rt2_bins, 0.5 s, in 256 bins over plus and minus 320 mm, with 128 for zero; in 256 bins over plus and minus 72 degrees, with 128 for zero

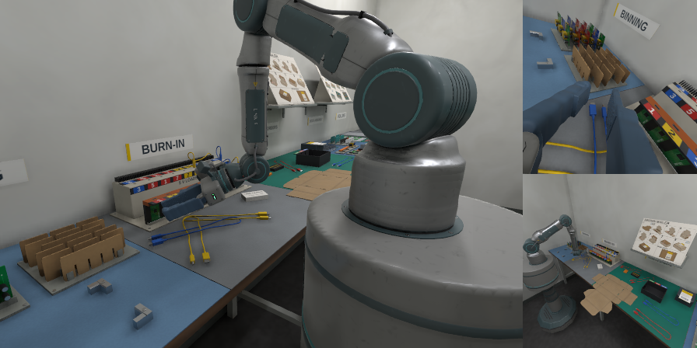R 568 31 898, 65 66 -38, 75 -65 13, 32. Base. Camera -19 468 1177, 54 -80 -27, -83 -56 0

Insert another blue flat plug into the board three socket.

0 130 131 107 129 131 130 165 128 128 128
